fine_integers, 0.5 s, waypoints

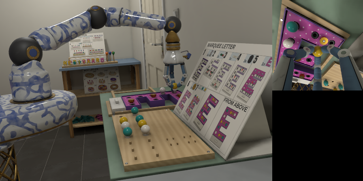R 619 -149 70, -1 0 -100, -46 -89 1, 19, tips 0 -18 145, 15 9 145, -14 8 145. Base. Camera -128 -1035 304, 51 83 -21, 84 -54 -7
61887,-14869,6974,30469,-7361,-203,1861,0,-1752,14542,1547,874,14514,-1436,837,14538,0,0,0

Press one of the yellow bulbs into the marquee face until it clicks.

64597,-13848,5962,30688,-6764,121,415,0,32,13594,-629,-337,13119,721,-452,13087,-2,0,0
